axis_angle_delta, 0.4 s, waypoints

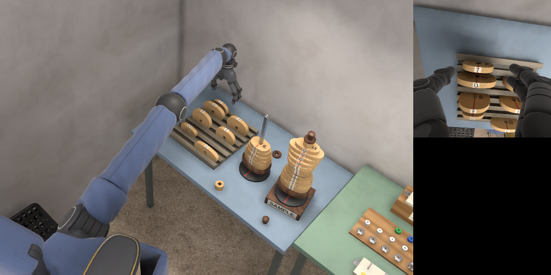R -138 -1305 141, -2 -3 -100, -92 39 1, 114, tips 0 -69 177, 15 68 178, -15 67 178. Base. Camera -445 397 1645, 15 -67 -73, -96 -29 7

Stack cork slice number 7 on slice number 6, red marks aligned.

position: 0.8 -0.2 -1.0; rotation: 0.36 -0.39 0.85 3.3; gripper: 11.4; thumb: 0.0 0.0 0.1; index: 0.0 0.0 0.0; middle: 0.0 0.1 0.0
